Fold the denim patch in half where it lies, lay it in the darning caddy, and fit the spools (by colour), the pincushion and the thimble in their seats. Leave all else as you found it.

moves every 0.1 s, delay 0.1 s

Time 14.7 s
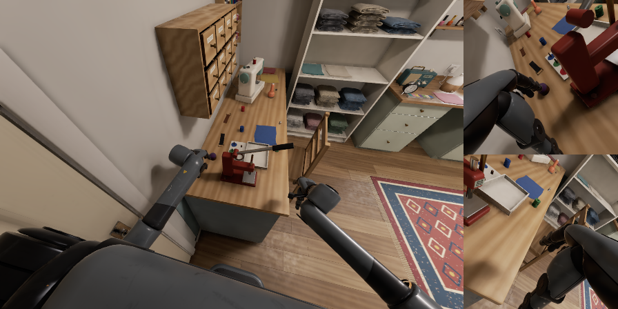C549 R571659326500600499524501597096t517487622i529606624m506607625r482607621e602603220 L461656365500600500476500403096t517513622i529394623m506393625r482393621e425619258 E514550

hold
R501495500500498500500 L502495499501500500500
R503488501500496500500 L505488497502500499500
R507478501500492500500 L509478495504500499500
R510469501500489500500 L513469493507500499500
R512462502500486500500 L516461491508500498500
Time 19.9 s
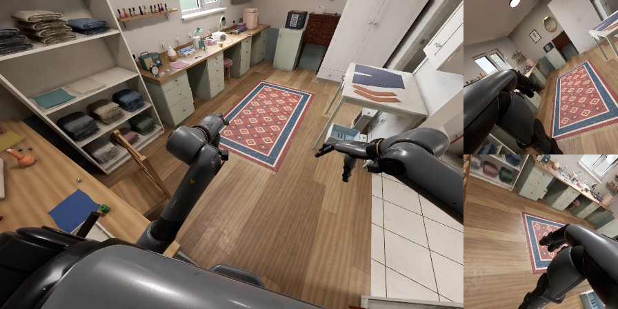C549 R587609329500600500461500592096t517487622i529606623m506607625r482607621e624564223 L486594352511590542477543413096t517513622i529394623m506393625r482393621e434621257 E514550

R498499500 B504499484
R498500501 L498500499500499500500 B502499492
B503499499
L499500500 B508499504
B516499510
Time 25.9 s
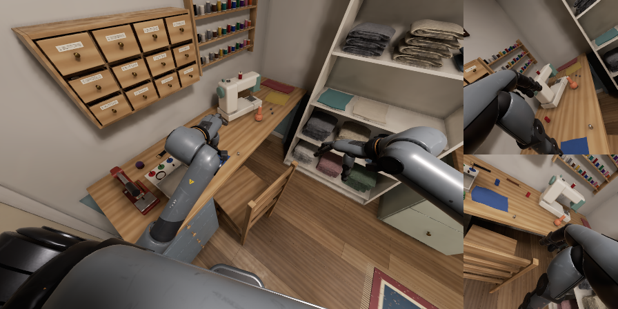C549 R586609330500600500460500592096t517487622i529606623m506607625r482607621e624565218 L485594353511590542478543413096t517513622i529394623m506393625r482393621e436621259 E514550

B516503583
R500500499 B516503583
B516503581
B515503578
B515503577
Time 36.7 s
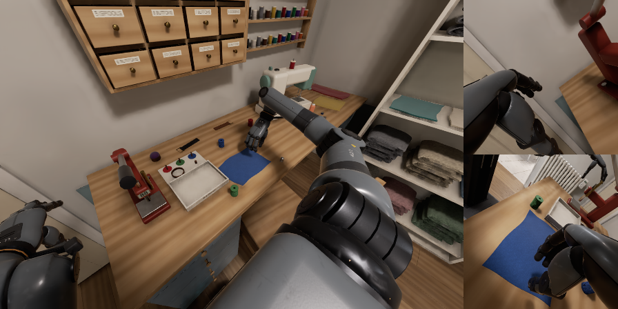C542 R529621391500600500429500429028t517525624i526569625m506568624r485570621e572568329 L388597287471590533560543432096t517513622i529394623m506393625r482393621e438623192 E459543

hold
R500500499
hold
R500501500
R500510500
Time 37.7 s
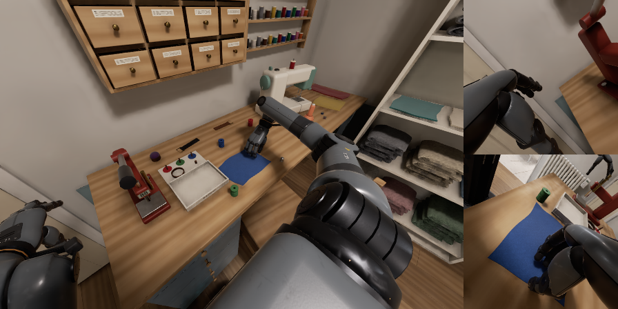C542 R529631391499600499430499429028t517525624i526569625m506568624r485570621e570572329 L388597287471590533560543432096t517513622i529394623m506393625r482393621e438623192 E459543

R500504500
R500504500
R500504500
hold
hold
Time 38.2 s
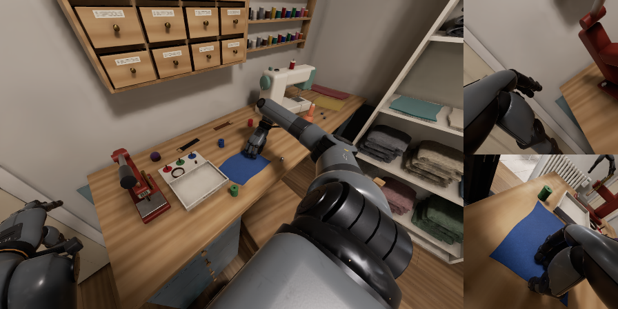C542 R529632391499600500430499429028t517525624i526569625m506568624r485570621e570573329 L388597287471590533560544432096t517513622i529394623m506393625r482393621e438623192 E459543

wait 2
R500505500
Rt500501500r500498500
R500506500499500501500t500505499i500498500r501494500
Rt501511498i500495499m500498500
Rt502521494i499489497m500495498
R499506500499500501500t503530489i499485495m500492497
R500505499498500501500t503526490i499486496m500492498r500498500
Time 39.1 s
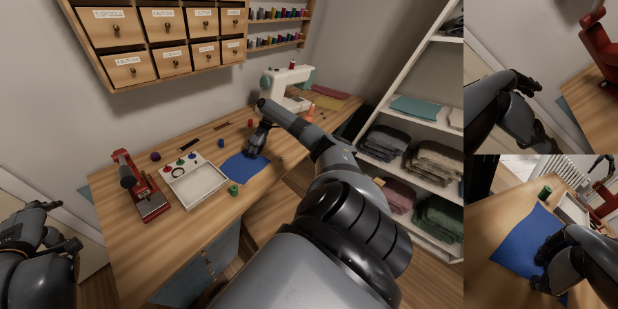C542 R529632391499600500430499429016t517532622i525564623m506566624r486564621e569573329 L388597287471590533560544432096t517513622i529394623m506393625r482393621e438623192 E459543

R501503500m500494499r500498500
Ri499490497r500497500
Rt502515493i499488496m500496499r500497500
Rm500496499r500496500
Rt503515493m500496499
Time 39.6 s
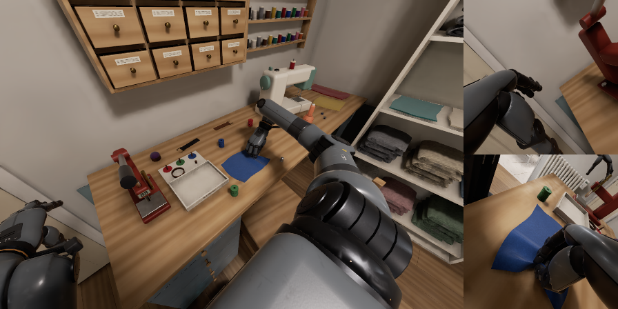C542 R529633391498600498430497429000t518546618i525559622m506559622r486561621e568574330 L388597287471590533560543432096t517513622i529394623m506393625r482393621e438623192 E459543

Rt503516493i499487496m500495499r500498500
hold
R501503500500500500500t503517492i499486495r500498500
Rt503518491m500494498
Ri499485495r500498500
R501504500500500500500
hold
Rt503519491i499485494m500494498r500499500
hold
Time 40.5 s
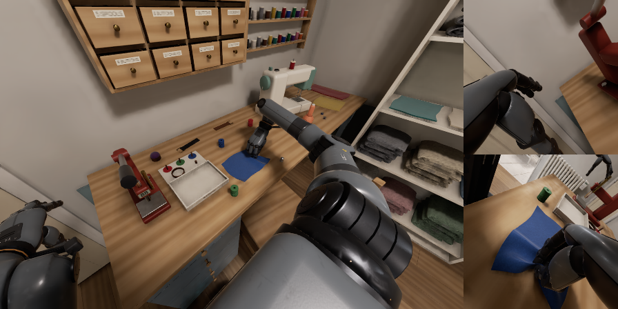C542 R529633391497600498430497428000t517545620i524558624m506557623r487555621e569574330 L388597287472590533560543432096t517513622i529394623m506393625r482393621e438623192 E459543

R501504501t503520491
R500503501503501496500t503520490i499484494m500493497r500499500
R500502500507501492500
R501501500509500490500t503520490
R501500500510500490500r500499500
R500500500512500489500i499483493
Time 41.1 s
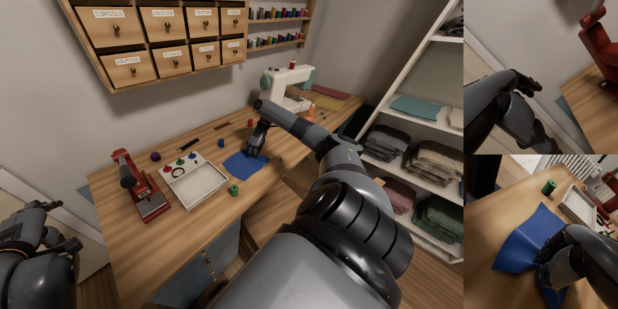C542 R529632391510599510431514429000t517546620i525558624m506557624r487554621e574571327 L388597287472590533560543432096t517513622i529394623m506393625r482393621e438623192 E459543

R499499499513500488500m500492497
R499498498513501488500
R499497499513501488500t504521490
R498497498512500488500
R497496497512500488500t504521489r500499500
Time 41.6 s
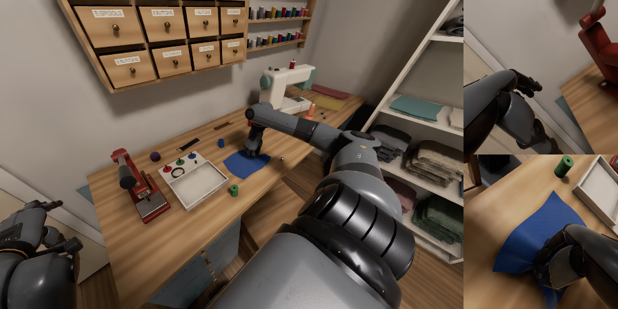C542 R530631391530590530436543436000t517546620i525558624m506557624r487553621e579567325 L388597287471590533560543432096t517513622i529394623m506393625r482393621e438623192 E459543

R494490495512500488500i498482492
R491483491512500489500t504521489m500491496
R487478486511500490500
R484478483510500490500
R480481481508500491500
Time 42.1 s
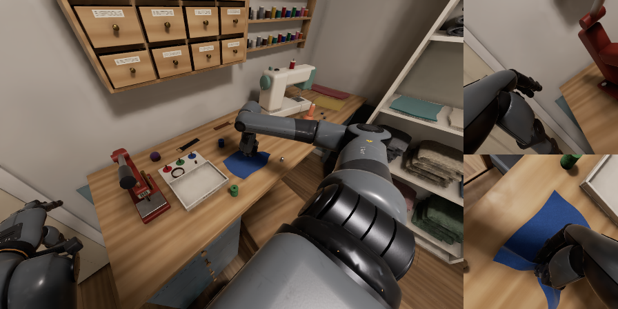C542 R526622387548574548448568448000t517546620i525558624m506557624r487552621e581561324 L388597287471590533560543432096t517513622i529394623m506393625r482393621e438623192 E459543

R480486480507500493500
R482491482505500495500
R486494486504500496500
R492497492
hold
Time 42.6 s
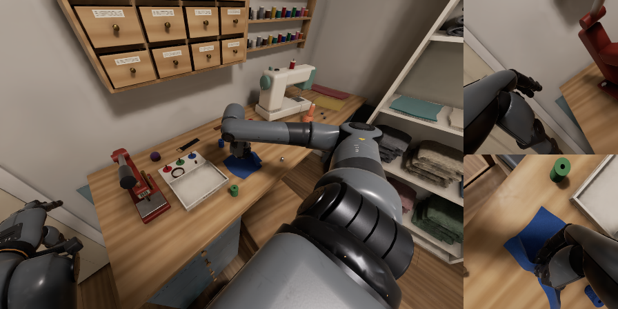C542 R517616378555562556456578456000t517547620i525558624m506557624r487552621e578561327 L388597287471590533560543432096t517513622i529394623m506393625r482393621e438623192 E459543

hold
hold
hold
hold
hold
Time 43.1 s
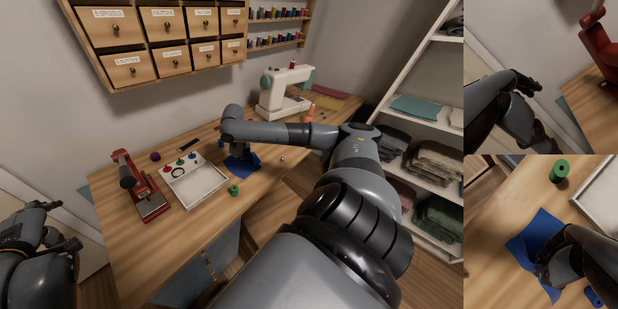C542 R517616378555562556456578456000t517546620i525558624m506557624r487552621e577562327 L388597287471590533560543432096t517513622i529394623m506393625r482393621e438623192 E459543

hold
hold
hold
hold
hold
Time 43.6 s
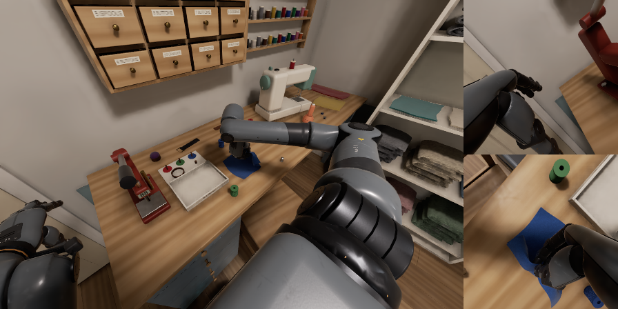C542 R517616378555562556456578456000t517546620i525558624m506557624r487552621e577562327 L388597287471590533560543432096t517513622i529394623m506393625r482393621e438623192 E459543

hold
hold
hold
hold
R495502498500504500500
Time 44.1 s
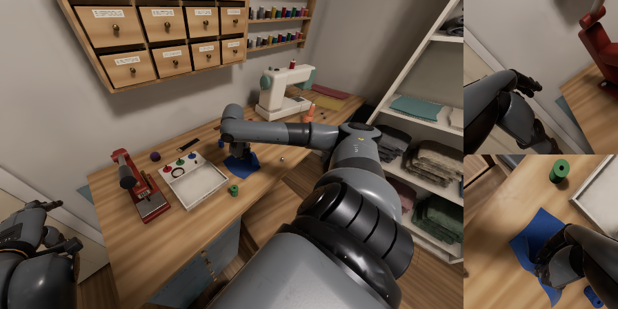C542 R517616378555562556456578456000t517546620i525558624m506557624r487552621e577562327 L388597287471590533560543432096t517513622i529394623m506393625r482393621e438623192 E459543

R490504497500507500500
R485507496500509500500
R484509494500509500500
R485511492500506500500
R486513491
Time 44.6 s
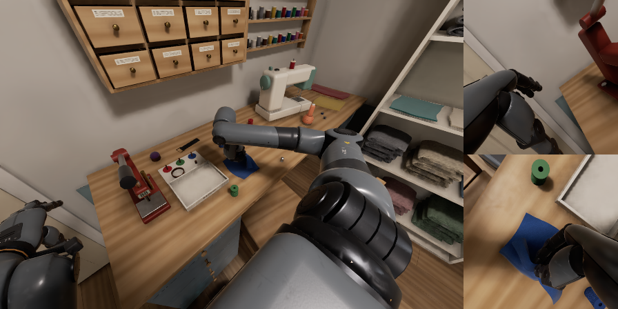C542 R511619376562562548451578462000t517546620i525558624m506557624r487552621e572568329 L388597287471590533560543432096t517513622i529394623m506393625r482393621e438623192 E459543

R488514492
R490513493
R493507495t502513494i499487495m500495498r500503500
R496502496t501499500i500495498m500500499r500505500
R497500497t500483503i501506500m500508501r499510500
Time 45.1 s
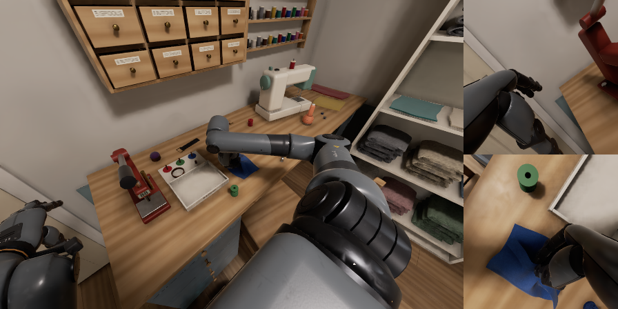C542 R505625372563562547450578463000t517546620i525558624m506557624r487554621e567573330 L388597287471590533560543432096t517513622i529394623m506393625r482393621e438623192 E459543

R497500497t500487503i500502500m500503501r499505500
R498500499498500502500t500483503i501508501m500507501r499508500
R499501500496500505500t500489501i501508500m500508500r499509500
R501502500493500509500
R502503500492500511500m500504500
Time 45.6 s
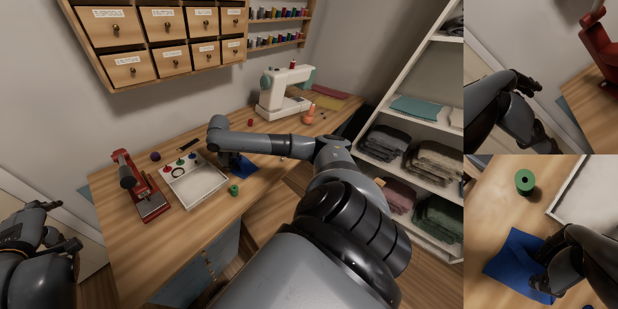C542 R504626371559567544446574459024t517526624i525567624m506567624r486567621e568573330 L388597287472590533560543432096t517513622i529394623m506393625r482393621e438623192 E459543

R502504501490500513500
R501504501489500514500
R501504501489500514500
R501504501490500514500
R502504501490500514500
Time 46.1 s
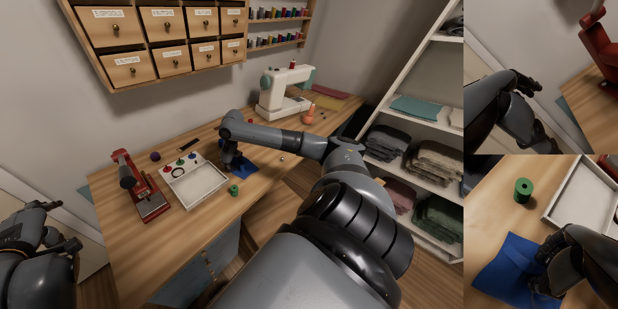C542 R504629371540587530431549447028t517524624i526569624m506569624r485569621e574573326 L388597287472590533560543432096t517513622i529394623m506393625r482393621e438623192 E459543

R501503501489500514500t500502500i500499500m500498500r500498500
R500503500489500514500t500505499i500500501m500499500r500495500
R499502500490500514500t500509498i500498499m500498499
R499501499490501514500t500501500i500501500m500499500r500499500
R498500498489500514500t500502500i500498500m500499500r500498500
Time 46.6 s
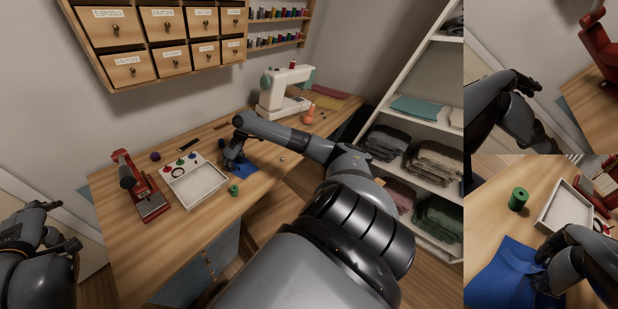C542 R503630370515598511421518441021t517530623i525568624m506567624r486565621e577576323 L388597287472590533560543432096t517513622i529394623m506393625r482393621e438623192 E459543

R497499497489500514500t500505499i500497500m500498500r500498500
R495499496490500513500t500497500i500498500m500500501r500502500
R492499494492500511500m500501500
R488497492493500509500m500501500e497506499
R487491490495500506500t500498501
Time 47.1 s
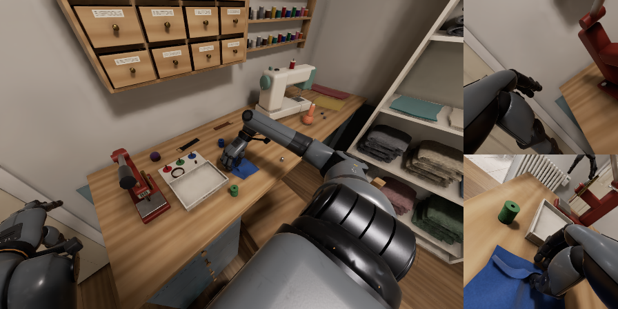C542 R499630367491599493421489440022t517528623i525566624m506567625r486567621e576581320 L388597287471590533560543432096t517513622i529394623m506393625r482393621e438623192 E459543

R490485492497500503500t500496500i500504500m500503500r500504500
R502482501501500499500t500491500i501509500m500509500r499509500
R514482511504500495500t500489500i501511500m500511500r499511500
R525488518505500493500
R529495521505500492500
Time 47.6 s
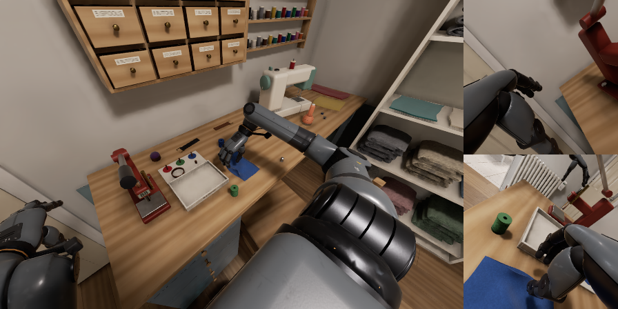C542 R500622368491599494421489440042t517518623i526576624m506576624r485577621e577579321 L388597287471590533560543432096t517513622i529394623m506393625r482393621e438623192 E459543

R524499518505500493500
R516500513504500495500
R509500506
hold
hold
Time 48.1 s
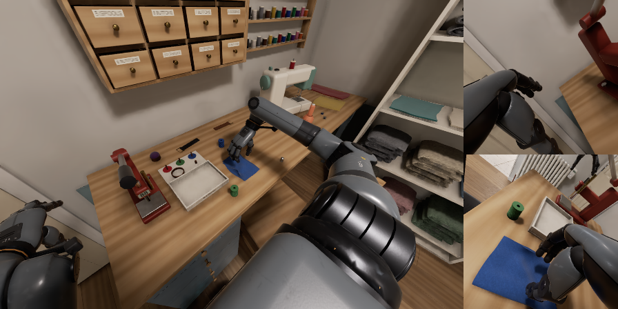C542 R510621375500600500420500440047t517515623i526578624m506579624r485579621e579574322 L388597287471590533560543432096t517513622i529394623m506393625r482393621e438623192 E459543

hold
R498505500500498500500
R497514498500495500500
R496520497500494500500
R495521497500493500500
R496516498500495500500
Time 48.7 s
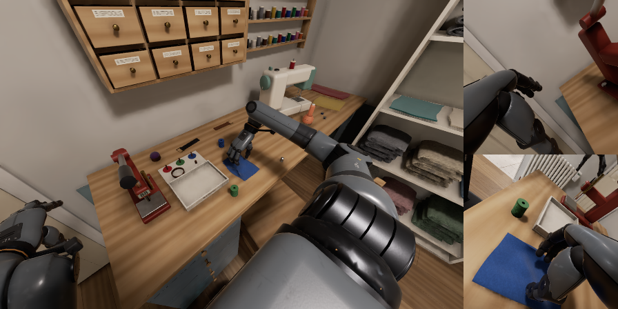C542 R509626375500600500424500435047t517515623i526578624m506579624r485579621e577577323 L388597287471590533560543432096t517513622i529394623m506393625r482393621e438623192 E459543

R498510498
R500504499
R500503499
R500503500
R500504500
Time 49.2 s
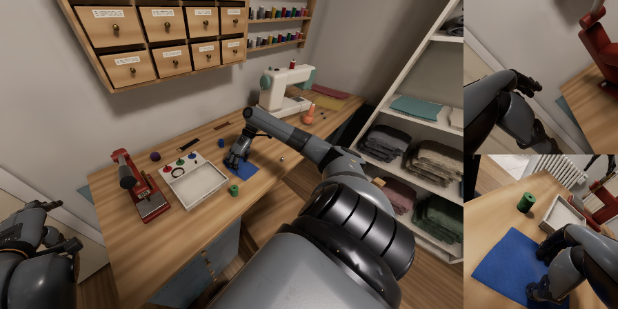C542 R508632374500600500427500432047t517515623i526578624m506579624r485579621e575579323 L388597287471590533560543432096t517513622i529394623m506393625r482393621e438623192 E459543

R500504500
hold
hold
Ri500500501
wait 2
R501505500500500500500i500501500
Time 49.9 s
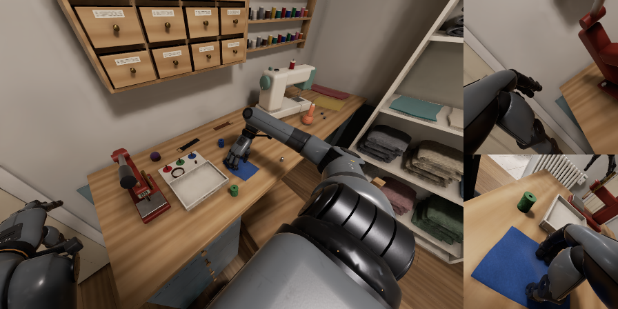C542 R508632374499600500427499432047t517515623i526578625m506578624r485579621e575579323 L388597287471590533560543432096t517513622i529394623m506393625r482393621e438623192 E459543

R501506500499500500500i500499500r500498500
R500506501499500500500t500505500i500497500m500499500r501494500
Rt501511499i499493499m500497500
Rt501521496i499488498m500494499
R501506500t502531492i499482496m500491498r500497500
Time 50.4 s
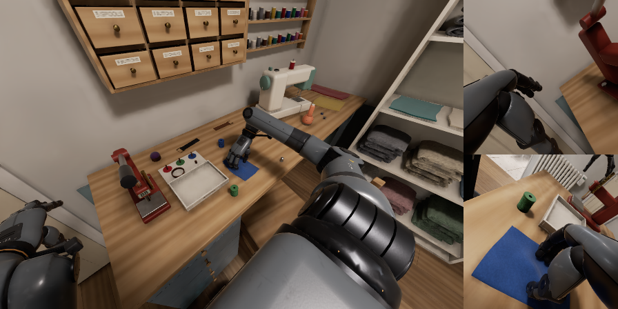C542 R508632375499600499427499432039t517520623i526575624m506577624r485574621e574580324 L388597287471590533560544432096t517513622i529394623m506393625r482393621e438623192 E459543

Rt502528491i499483496m500490498r500496500
Rt502519494i499486497m500491499r501494500
R501503500499500500500t501509497i499491498m500493499r501493500
Rt501509497i499489497m500493499r501493500
R500504500500500501500i499489497m500493499r501494500
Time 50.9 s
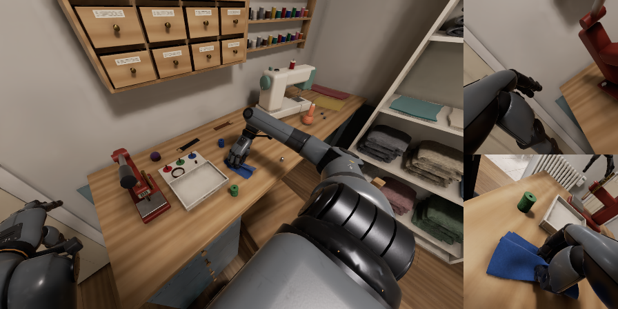C542 R508633374498600498427498432003t518544618i525561622m506565622r486566621e574580323 L388597287471590533560543432096t517513622i529394623m506393625r482393621e438623192 E459543

Rt501510496i499488497
R501504500499500500500t502513495i499487496m500493498r500497500
R501505501499500500500t502514494i499486495m500493498r500497499
Rt502515494i499485495m500492498r500497499
Rt502515494
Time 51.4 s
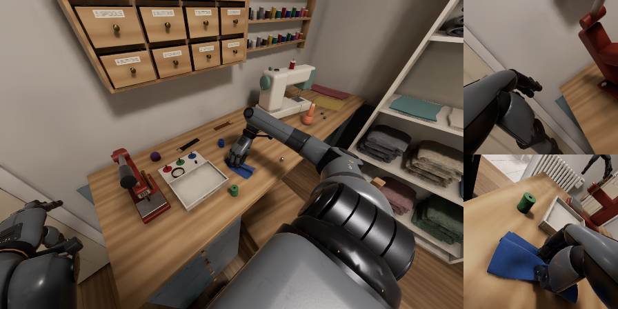C542 R508632374497600497427496432001t518544618i525561623m506563623r486561621e574580323 L388597287471590533560544432096t517513622i529394623m506393625r482393621e438623192 E459543

R500505500t502516493m500492497r500497500
Rt502517493i499483494m500492497r500496500
hold
Rt502518492m500492497r500496499
Ri499482493m500491497
Rr500496499
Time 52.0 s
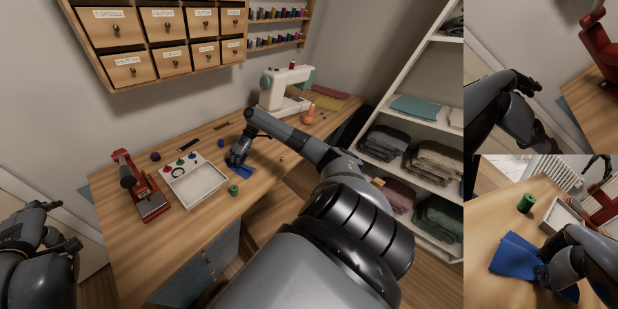C542 R508632374497600498427496432000t519544619i525560624m506561624r486559622e574580323 L388597287471590533560544432096t517513622i529394623m506393625r482393621e438623192 E459543

Rt502519491
hold
hold
R501496500m500491496
R501485500
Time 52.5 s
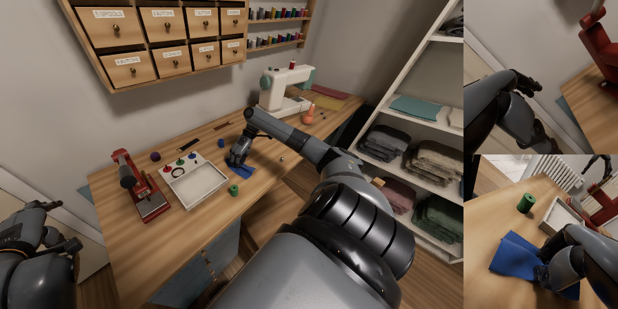C542 R508632374497600497427496432000t519544619i525560624m506560624r486558622e574580323 L388597287471590533560544432096t517513622i529394623m506393625r482393621e438623192 E459543

R500473501t502520491i498481493r500497499
R499466500r500497499
R500470499m500491496
R500479499t502521490i498480492r500496499
R500490501
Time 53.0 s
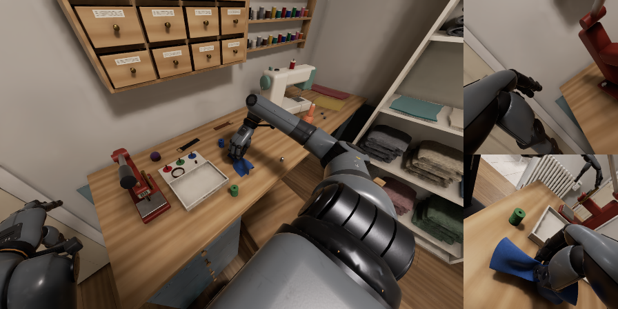C542 R508618374497600498427497432000t519544620i525560625m506559624r487557621e576575324 L388596287471590533560543432096t517513622i529394623m506393625r482393621e438623192 E459543

R500497501m500491496
R500500500i498479491
hold
Rm500491496
Rt502522489
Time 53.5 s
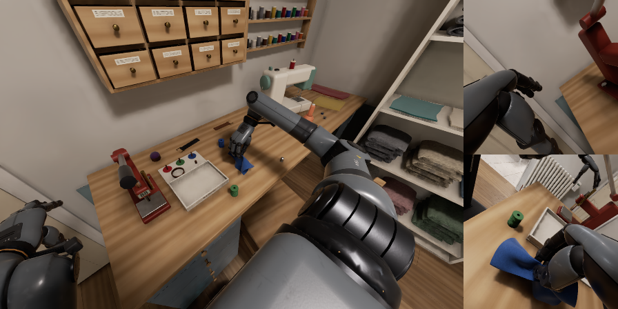C542 R508616374497600498427496432000t519544620i525560625m506559624r487556622e576574324 L388597287471590533560543432096t517513622i529394623m506393625r482393621e438623192 E459543

hold
hold
hold
Rr500496499
hold
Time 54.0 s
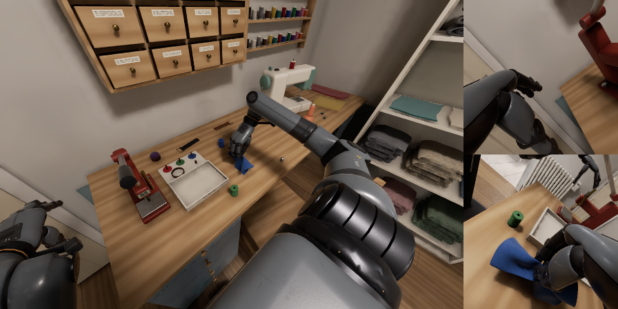C542 R508616374497600497427496432000t519544620i525560625m506559625r487556622e576574324 L388597287471590533560543432096t517513622i529394623m506393625r482393621e438623192 E459543

hold
hold
hold
hold
hold
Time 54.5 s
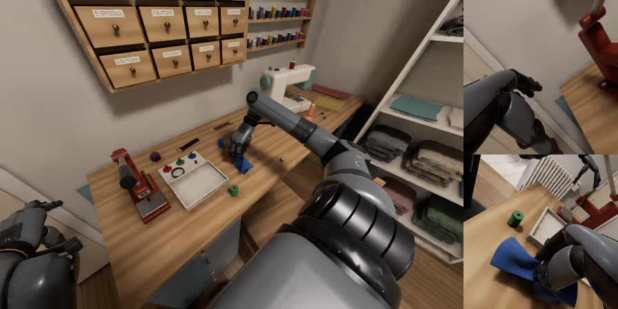C542 R508616374497600497427496432000t519544620i525561625m506559625r487555622e576574324 L388597287471590533560543432096t517513622i529394623m506393625r482393621e438623192 E459543

hold
hold
hold
R500489499
R499478499
R494474497500503500500
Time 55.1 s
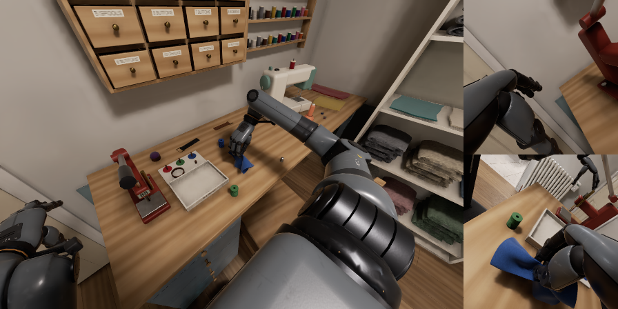C542 R508613374497600498427496432000t519544620i525561625m506559625r487555622e576574324 L388597287471590533560543432096t517513622i529394623m506393625r482393621e438623192 E459543

R488476495499507500500
R485483495500513500500e506493498
R484492494500517500500e510494494
R482497493500519500500m500490495
R480499492500519500500
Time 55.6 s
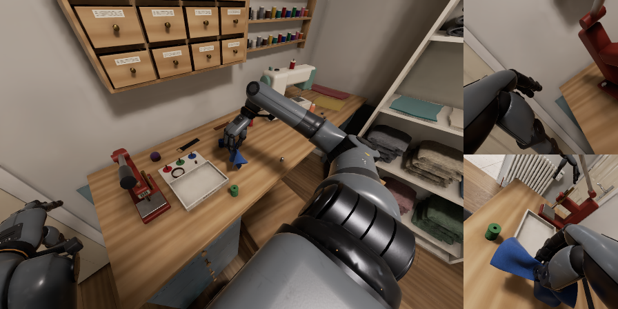C542 R501605371497600498414497449000t518544620i525561625m506559625r487555622e579570324 L388597287471590533560543432096t517513622i529394623m506393625r482393621e438623192 E459543

R479500491500519500500
R478500492500519500500
R478500492500519500500
R479501491500518500500
R479501491500518500500
